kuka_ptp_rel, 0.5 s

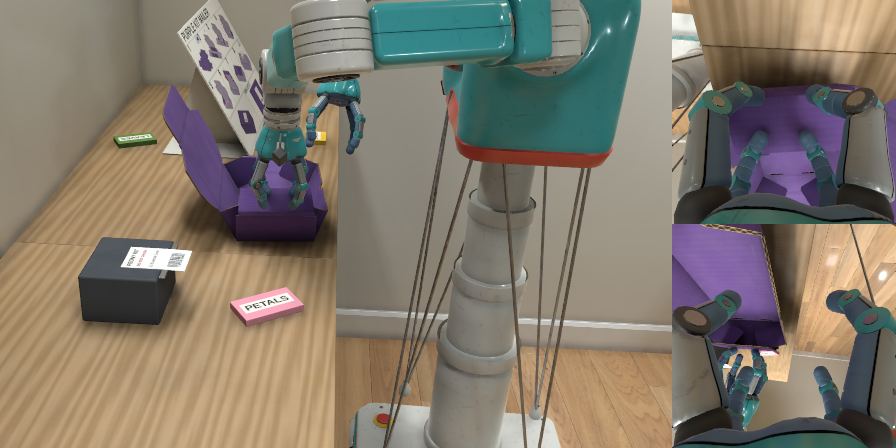R joints 71 42 -81 125 -117 55 142, 330 -10 927, 8 50 -86, -77 58 27, 95, tips 0 -54 124, 54 0 123, 0 54 123, -54 0 123. L joints 83 49 -94 110 -96 67 128, 406 169 890, 1 0 -100, 65 76 0, 51, tips 0 34 123, 31 0 123, 0 -31 122, -30 0 122. Torso joints 482. Base. Camera 282 1343 1433, 2 -89 -45, -100 -5 6

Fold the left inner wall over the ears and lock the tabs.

R: PTP_REL {A1 0.25, A2 -0.19, A3 0.07, A4 -0.50, A5 0.57, A6 -0.03, A7 -0.35}
R: GRIP(95.1)
L: PTP_REL {A1 -2.47, A2 -1.18, A3 -1.07, A4 -2.05, A5 -2.31, A6 -1.73, A7 -0.55}
L: GRIP(60.7)
L: SET_thumb({thumb_x 0.0, thumb_y -1.4, thumb_z 0.3})
L: SET_middle({middle_x 0.0, middle_y -4.5, middle_z 0.8})
L: SET_ring({ring_x -5.1, ring_y 0.0, ring_z 1.1})
